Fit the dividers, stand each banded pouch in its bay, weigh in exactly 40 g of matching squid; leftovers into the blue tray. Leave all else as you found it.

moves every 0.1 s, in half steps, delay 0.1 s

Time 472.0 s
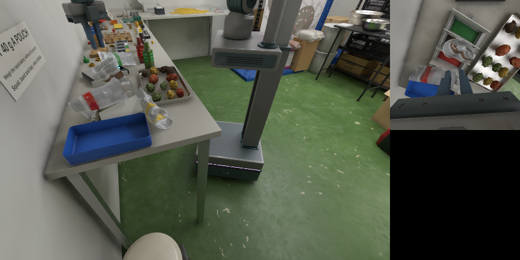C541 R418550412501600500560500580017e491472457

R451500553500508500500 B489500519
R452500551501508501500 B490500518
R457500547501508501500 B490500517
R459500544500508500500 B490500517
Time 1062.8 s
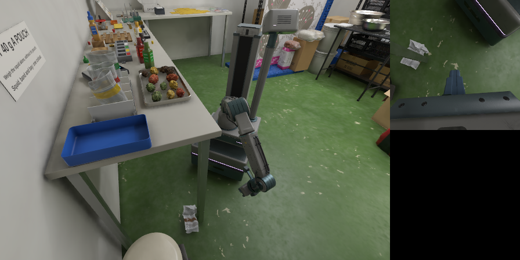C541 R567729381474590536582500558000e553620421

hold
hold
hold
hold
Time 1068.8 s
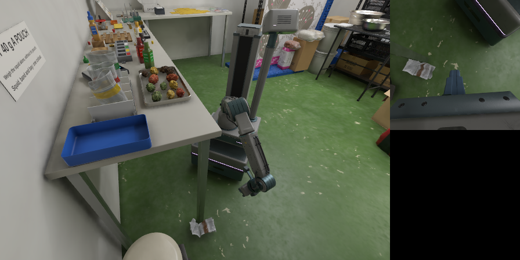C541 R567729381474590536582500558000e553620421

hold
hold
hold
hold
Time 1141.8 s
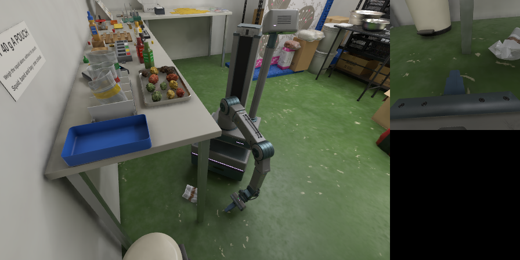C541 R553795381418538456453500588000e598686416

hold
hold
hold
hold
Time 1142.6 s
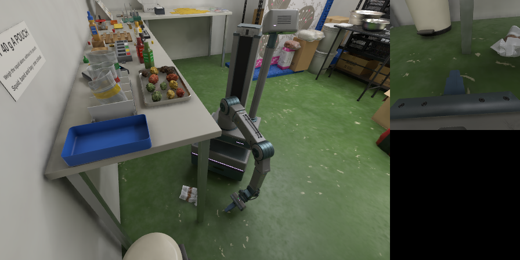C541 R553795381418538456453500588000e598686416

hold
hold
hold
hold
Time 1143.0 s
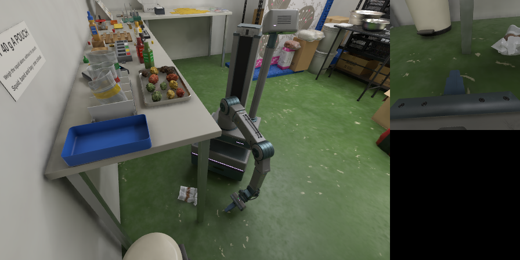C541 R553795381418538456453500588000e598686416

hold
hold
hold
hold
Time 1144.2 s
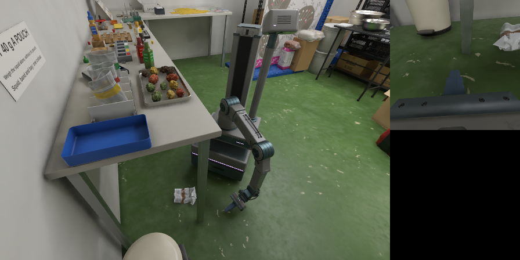C541 R553795381418538456453500588000e598686416

hold
hold
hold
hold
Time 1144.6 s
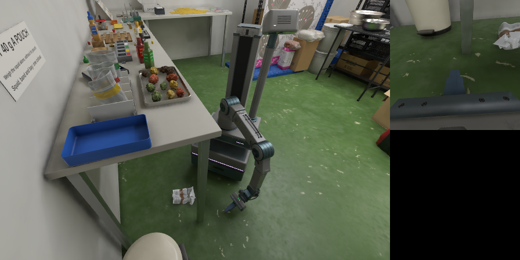C541 R553795381418538456453500588000e598686416

hold
hold
hold
hold
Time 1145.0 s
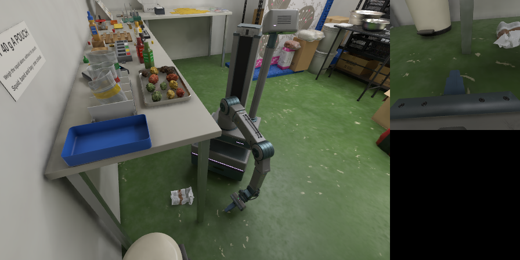C541 R553795381418538456453500588000e598686416

hold
hold
hold
hold
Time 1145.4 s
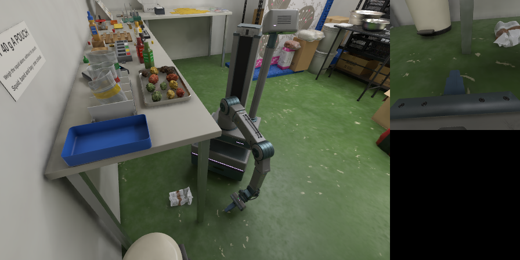C541 R553795381418538456453500588000e598686416

hold
hold
hold
hold
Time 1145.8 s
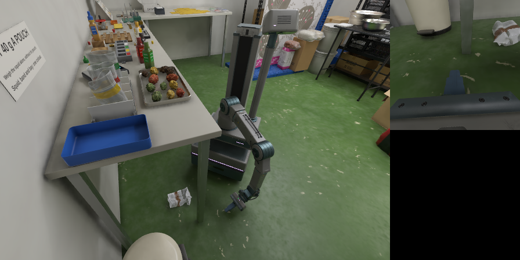C541 R553795381418538456453500588000e598686416

hold
hold
hold
hold
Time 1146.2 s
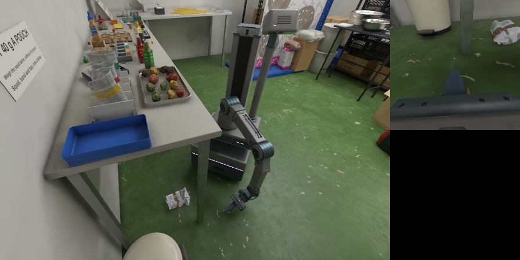C541 R553795381418538456453500588000e598686416

hold
hold
hold
hold
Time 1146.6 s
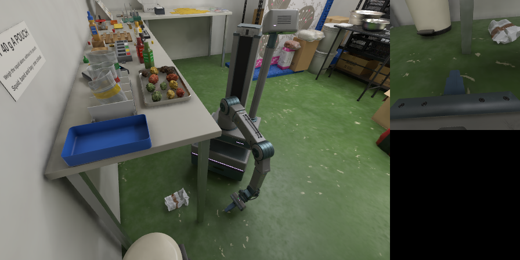C541 R553795381418538456453500588000e598686416

hold
hold
hold
hold
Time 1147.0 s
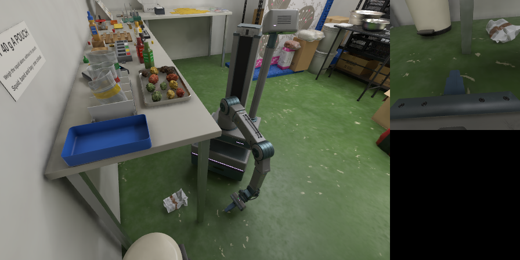C541 R553795381418538456453500588000e598686416

hold
hold
hold
hold
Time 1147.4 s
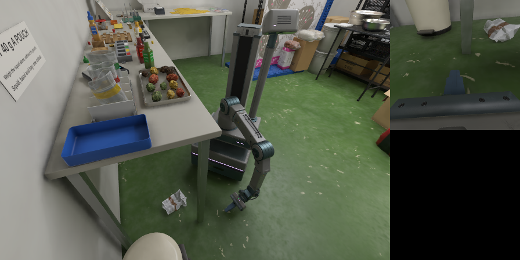C541 R553795381418538456453500588000e598686416

hold
hold
hold
hold
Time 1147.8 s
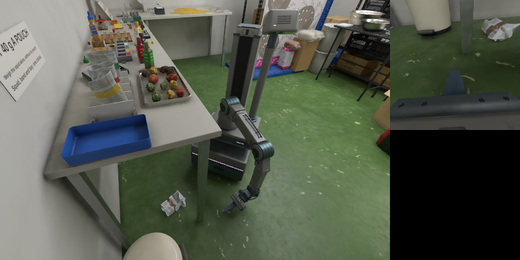C541 R553795381418538456453500588000e598686416

hold
hold
hold
hold
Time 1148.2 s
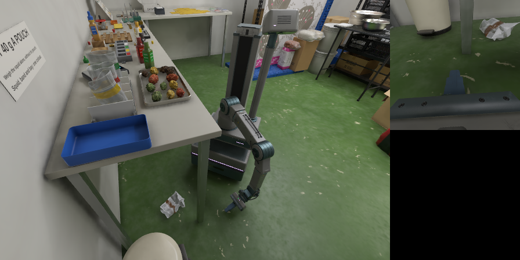C541 R553795381418538456453500588000e598686416

hold
hold
hold
hold
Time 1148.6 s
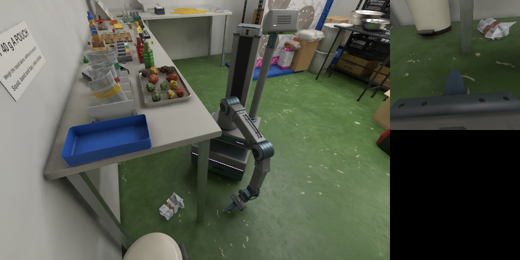C541 R553795381418538456453500588000e598686416

hold
hold
hold
hold
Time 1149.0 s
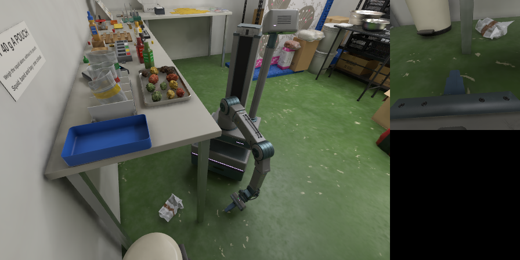C541 R553795381418538456453500588000e598686416

hold
hold
hold
hold
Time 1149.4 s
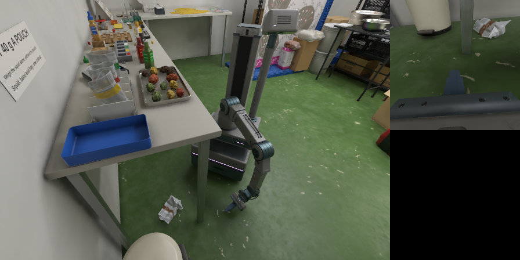C541 R553795381418538456453500588000e598686416

hold
hold
hold
hold
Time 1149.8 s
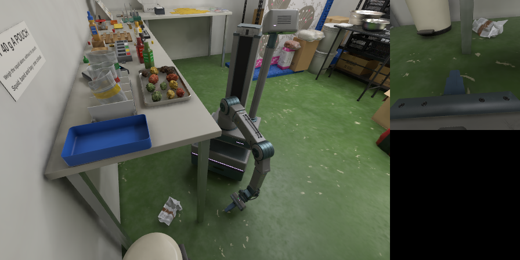C541 R553795381418538456453500588000e598686416

hold
hold
hold
hold
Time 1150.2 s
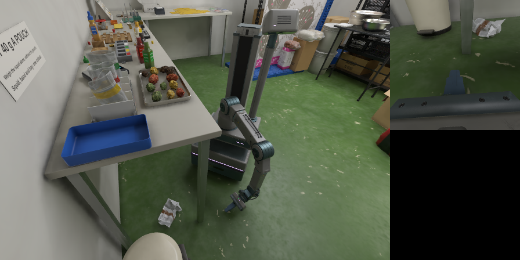C541 R553795381418538456453500588000e598686416

hold
hold
hold
hold
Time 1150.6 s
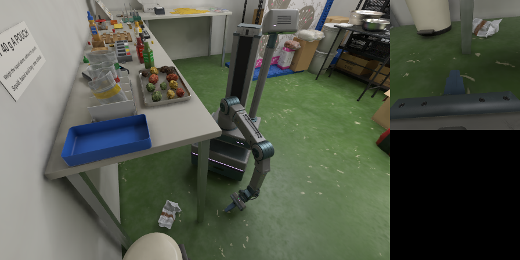C541 R553795381418538456453500588000e598686416

hold
hold
hold
hold
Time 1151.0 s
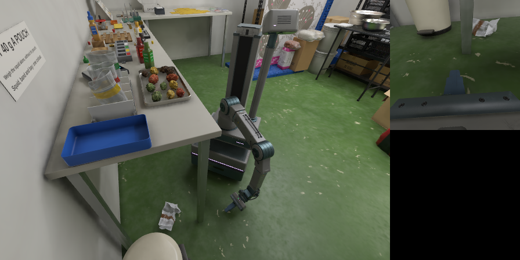C541 R553795381418538456453500588000e598686416

hold
hold
hold
hold
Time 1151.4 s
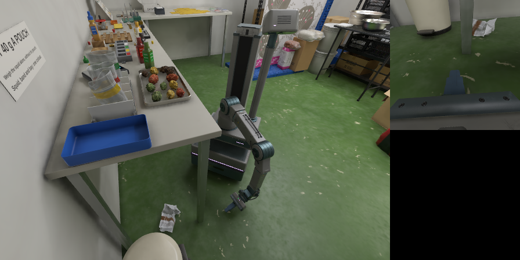C541 R553795381418538456453500588000e598686416

hold
hold
hold
hold
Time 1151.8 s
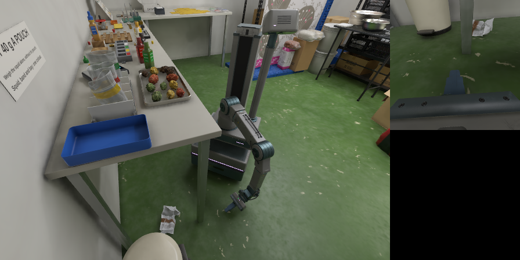C541 R553795381418538456453500588000e598686416

hold
hold
hold
hold
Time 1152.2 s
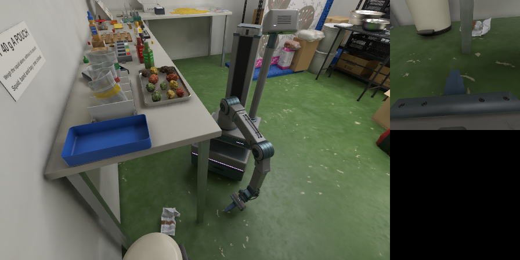C541 R553795381418538456453500588000e598686416

hold
hold
hold
hold
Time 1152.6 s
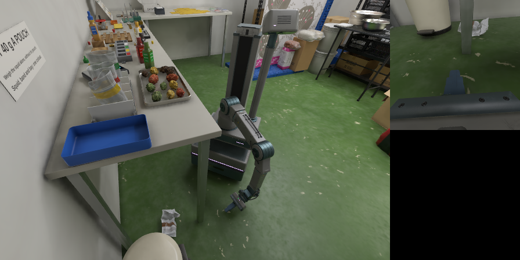C541 R553795381418538456453500588000e598686416

hold
hold
hold
hold
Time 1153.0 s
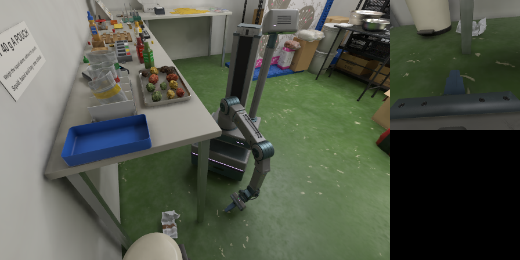C541 R553795381418538456453500588000e598686416

hold
hold
hold
hold
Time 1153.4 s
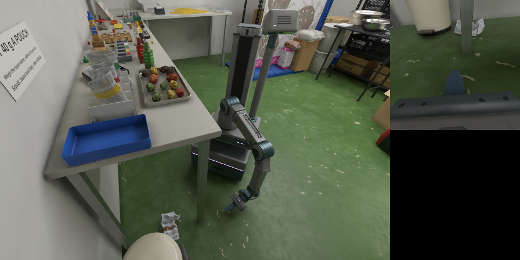C541 R553795381418538456453500588000e598686416

hold
hold
hold
hold
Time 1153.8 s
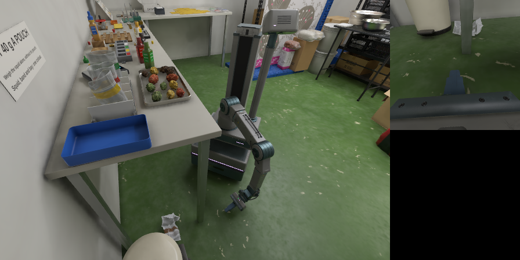C541 R553795381418538456453500588000e598686416

hold
hold
hold
hold
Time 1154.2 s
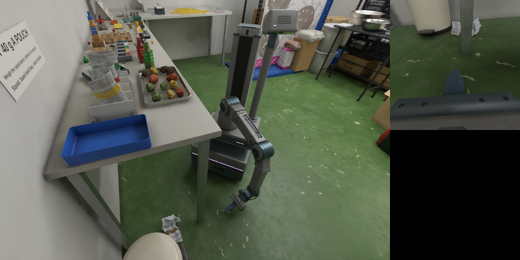C541 R553795381418538456453500588000e598686416

hold
hold
hold
hold
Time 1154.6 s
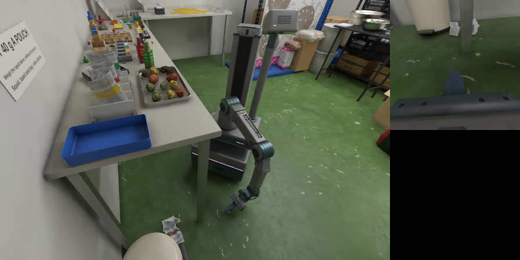C541 R553795381418538456453500588000e598686416

hold
hold
hold
hold
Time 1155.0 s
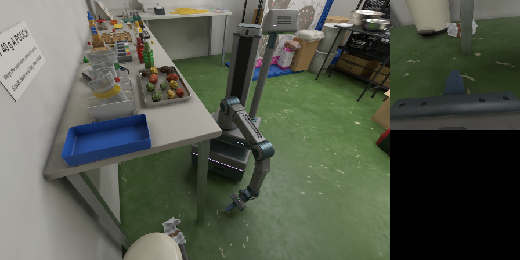C541 R553795381418538456453500588000e598686416

hold
hold
hold
hold
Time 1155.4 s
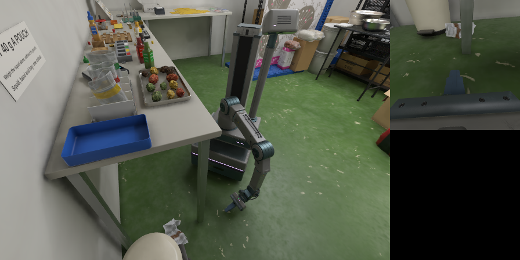C541 R553795381418538456453500588000e598686416

hold
hold
hold
hold
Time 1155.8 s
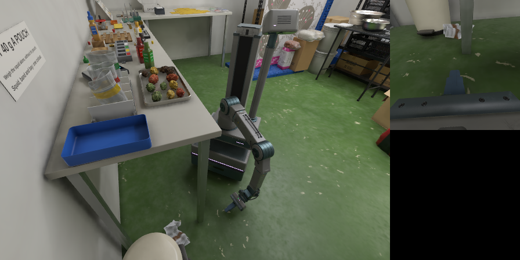C541 R553795381418538456453500588000e598686416

hold
hold
hold
hold
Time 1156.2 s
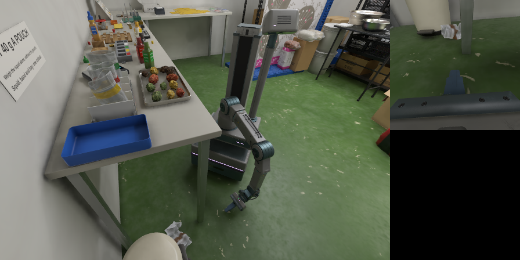C541 R553795381418538456453500588000e598686416

hold
hold
hold
hold
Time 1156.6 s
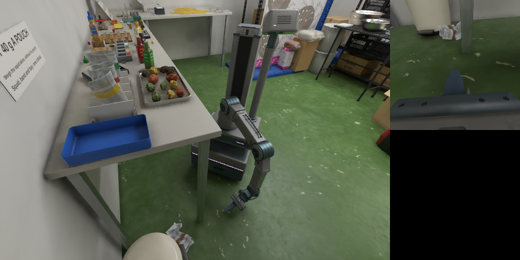C541 R553795381418538456453500588000e598686416

hold
hold
hold
hold
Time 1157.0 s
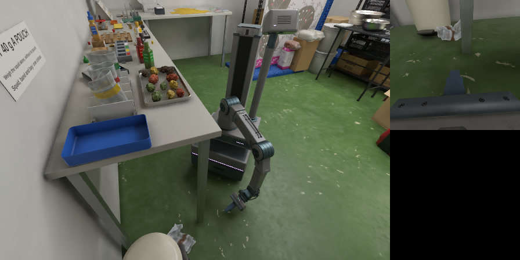C541 R553795381418538456453500588000e598686416

hold
hold
hold
hold
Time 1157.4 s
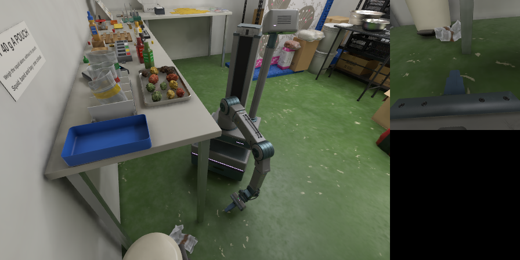C541 R553795381418538456453500588000e598686416

hold
hold
hold
hold
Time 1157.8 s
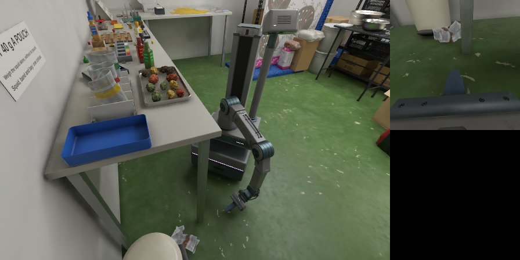C541 R553795381418538456453500588000e598686416

hold
hold
R492504473508498503538
R485510444518498506500
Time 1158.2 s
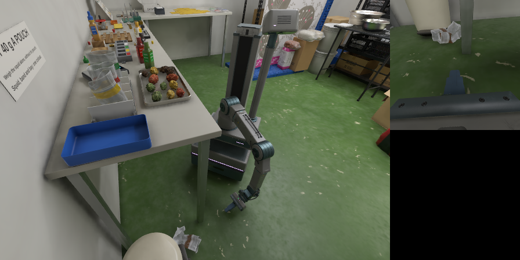C541 R553795380418538456453500588000e598686416

R482512432524498506500
R485512440522498506500
R489508463514498503500
R495504486
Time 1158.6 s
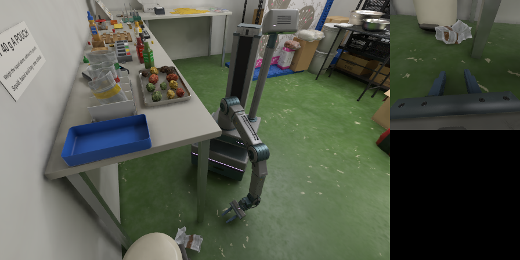C541 R550798368417540461452485586038e592689415

hold
hold
hold
hold
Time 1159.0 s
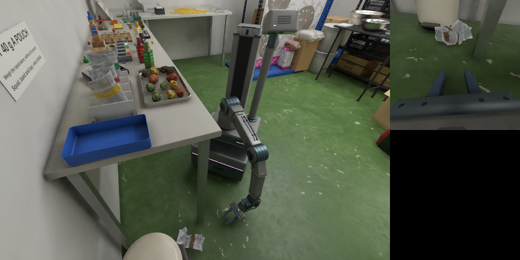C541 R549798367417541461451484586038e591690414

hold
hold
hold
hold
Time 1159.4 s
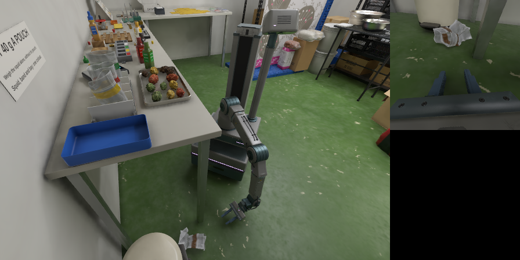C541 R549798367417541461451484586038e591690415

hold
hold
hold
hold
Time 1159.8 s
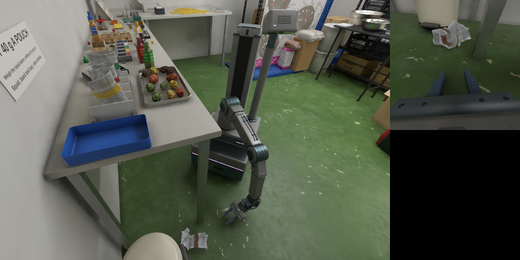C541 R549798367417541461451484586038e591690414

hold
hold
hold
hold
